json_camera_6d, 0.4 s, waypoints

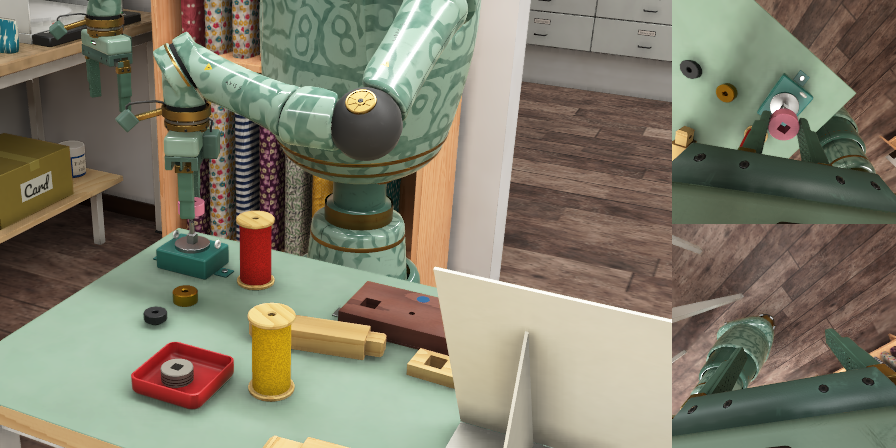R -423 -236 1737, -3 92 40, -63 -33 70, 110. L -216 -29 1373, -3 92 40, 3 -40 92, 38. Base. Camera 1432, 3 -92 -40
{"right": {"position": [-0.423, -0.236, 1.737], "rotation": [-0.774, 0.233, -0.588, -0.632, -0.328, 0.702], "gripper": 0.110}, "left": {"position": [-0.216, -0.029, 1.373], "rotation": [-0.999, -0.035, 0.013, 0.026, -0.400, 0.916], "gripper": 0.038}, "base": [0.000, 0.000, 0.000]}

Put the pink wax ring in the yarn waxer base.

{"right": {"position": [-0.423, -0.236, 1.737], "rotation": [-0.774, 0.232, -0.588, -0.632, -0.328, 0.702], "gripper": 0.110}, "left": {"position": [-0.217, -0.004, 1.385], "rotation": [-0.999, -0.038, 0.021, 0.035, -0.399, 0.916], "gripper": 0.035}, "base": [0.000, 0.000, -0.001]}
